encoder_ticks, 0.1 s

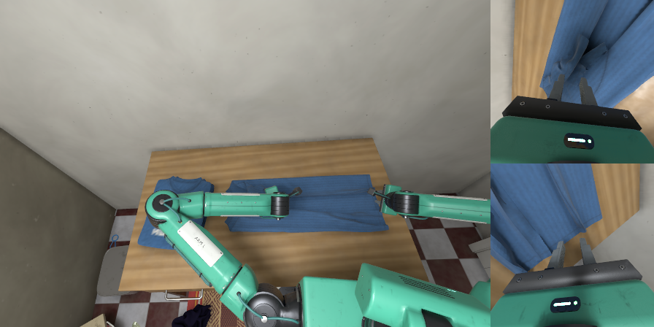R joints 105 52 -117 131 -126 69 7, 529 -215 76, 51 -1 -86, 85 -15 50, 31. L joints 109 55 -115 139 -121 80 19, 483 242 108, 50 12 -86, -80 -33 -51, 31. Torso joints 547. Base. Camera 57 242 1049, 53 11 -84, 9 -99 -8
3237,2639,721,3541,619,2839,2132,31,3284,2676,739,3628,666,2961,2264,31,547,0,0,2048

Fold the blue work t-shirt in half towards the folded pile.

3251,2634,725,3549,658,2865,2191,34,3294,2636,763,3610,728,2984,2329,31,549,0,0,2048
